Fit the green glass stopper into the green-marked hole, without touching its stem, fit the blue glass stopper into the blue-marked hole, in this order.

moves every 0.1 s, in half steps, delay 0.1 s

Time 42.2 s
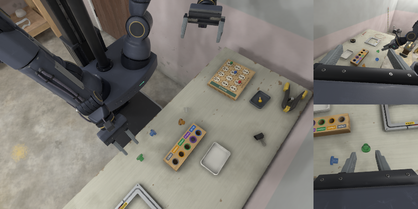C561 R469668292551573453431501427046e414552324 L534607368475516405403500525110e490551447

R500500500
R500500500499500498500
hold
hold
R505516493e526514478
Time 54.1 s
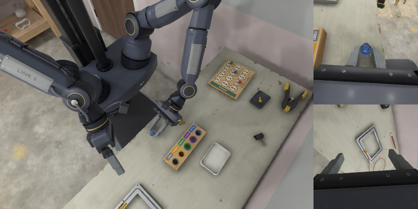C561 R466642276531578446528438427110e387552331 L489680312441561448434500575029e536583390

hold
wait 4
L504480502503502495500
L511462501507504489500
L523454499513506478500
L533458499518508472500
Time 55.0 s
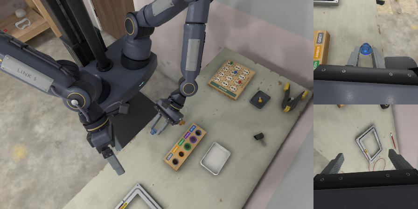C561 R466642276531578446528438427110e387552331 L490676313442565450435500576029e531577391

L544462497521510466500
L553466497520510465500
L561472498520508465500
L567478499521508466500
L570484496521508466500
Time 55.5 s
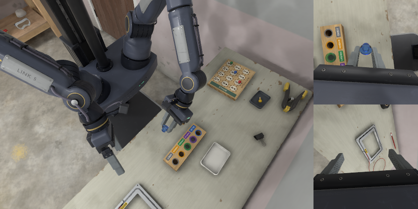C561 R466642276531578446528438427110e387552331 L504667312463587469442505581029e511564388

L573488496523508465500
L573492496523510465500
L570496496521510466500
L566502497521510466500
R500498503 L561506498520508465500
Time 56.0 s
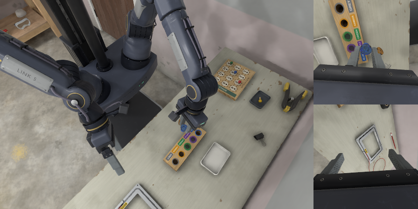C561 R466642276531578446528438427110e387552331 L521665311486598487450504586029e501565379

L554510499520508465500
L546512498520510468500
L536514499518508472500
L524516501515506474500
L513516503510504484500
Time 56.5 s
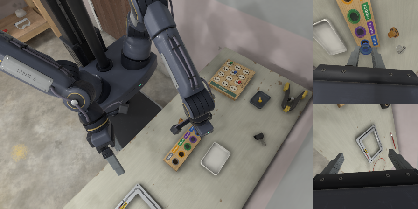C561 R466642276531578446528438427110e387552331 L534667310515599506457501590029e493572368

L506514500504502492500
L504508502
hold
L500498503500500500500
hold
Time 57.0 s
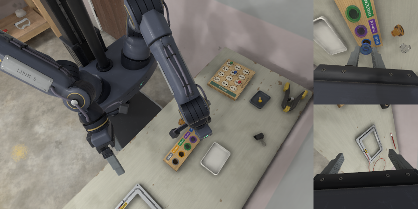C561 R466642276531578446528438427110e387552331 L536670310523597510459501591029e490575364

L500500503
L500508503
L501516504501500502500
L501516504
L500512503
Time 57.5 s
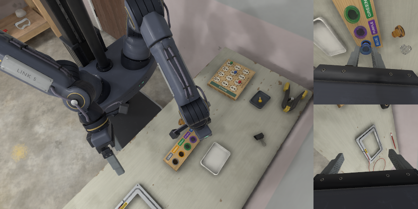C561 R466642276531578446528438427110e387552331 L536673310523597511459500591029e491576363

L500512503
L500516503
L500514503
L500508503
L500504503
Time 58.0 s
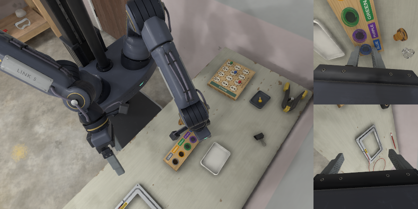C561 R466642276531578446528438427110e387552331 L536676310522597510459500591029e491577362

hold
L500500503
hold
L500500503500500500510
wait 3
L500498503
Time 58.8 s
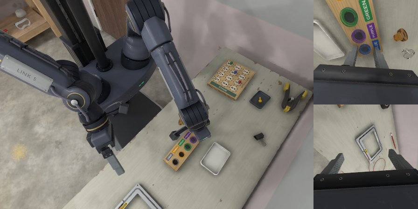C561 R466642276531578446528438427110e387552331 L536677310523597510459500591039e491577362

L498486501
L495468504500500500524
L488444510
L480428517500500500535
L471424527
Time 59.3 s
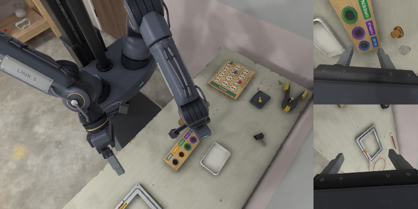C561 R466642276531578446528438427110e387552331 L535671311523597510459500591063e490574365

L463432539500500500533
L455440549
L453450553
L458464546
L467476535
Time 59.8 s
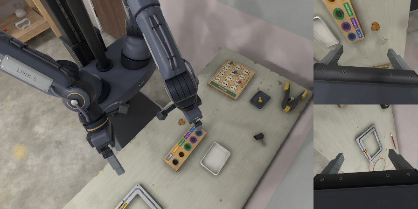C561 R466642276531578446528438427110e387552331 L525654320523597510459500591110e483562378

L483488520
hold
hold
hold
hold
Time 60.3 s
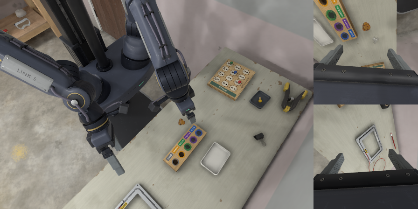C561 R466642276531578446528438427110e387552331 L521651325523597510459500591110e481558383

hold
hold
hold
hold
hold
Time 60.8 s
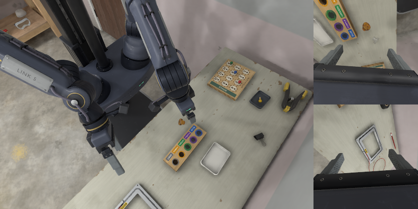C561 R466642276531578446528438427110e387552331 L521651325523597510459500591110e481558383

hold
hold
hold
hold
hold
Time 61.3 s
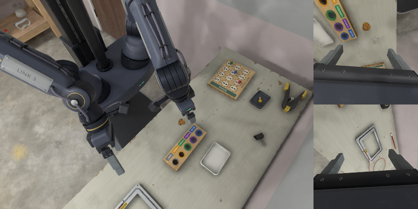C561 R466642276531578446528438427110e387552331 L521651325523597510459500591110e481558383

done
